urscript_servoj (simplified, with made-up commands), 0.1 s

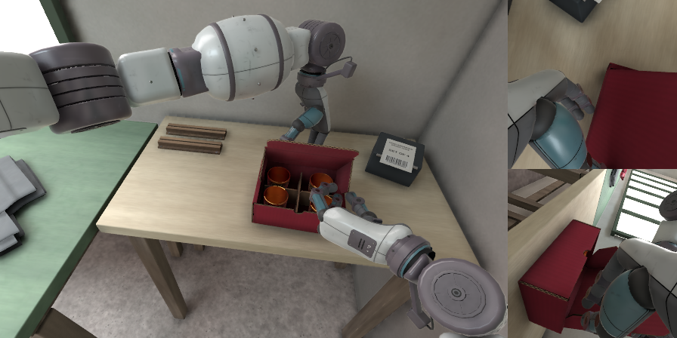R joints 14 32 0 119 83 -45 -128, 639 -218 109, 94 18 -29, -19 98 0, 11, tips 20 37 152, 29 60 154, 6 76 153. L joints 87 3 -64 55 66 -101 17, 737 -95 100, -68 27 -69, -56 42 72, 88, tips 21 -4 153, 30 -112 155, 6 -112 154. Torso joints 494. Base. Camera 251 -167 522, 67 24 -70, 37 -93 3
right: servoj([0.2392, 0.5550, 0.0053, 2.0732, 1.4460, -0.7888, -2.2349])
right: rq_move(231)
right: set_thumb([0.020, 0.037, 0.152])
right: set_index([0.029, 0.060, 0.154])
right: set_middle([0.006, 0.076, 0.153])
left: servoj([1.5176, 0.0518, -1.1168, 0.9578, 1.1602, -1.7632, 0.2908])
left: rq_move(67)
left: set_thumb([0.021, -0.004, 0.153])
left: set_index([0.030, -0.112, 0.155])
left: set_middle([0.006, -0.112, 0.154])
set_torso([0.494])
set_base([0.000, 0.000, 0.0000])

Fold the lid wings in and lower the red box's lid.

right: servoj([0.1421, 0.5372, 0.0632, 2.1160, 1.5445, -0.7620, -2.3219])
right: rq_move(194)
right: set_thumb([0.021, 0.030, 0.153])
right: set_index([0.029, 0.077, 0.155])
right: set_middle([0.006, 0.084, 0.154])
left: servoj([1.5143, 0.0542, -1.1170, 0.9647, 1.1587, -1.7605, 0.2933])
left: rq_move(66)
set_base([0.000, 0.000, -0.0001])
